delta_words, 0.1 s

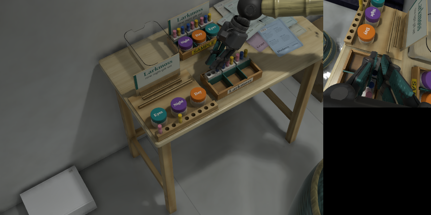R 107 1223 1055, -49 82 -29, -51 0 86, 12. Camera 1324, -5 81 58, 100 6 0

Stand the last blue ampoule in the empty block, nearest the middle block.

R up 1 open 10
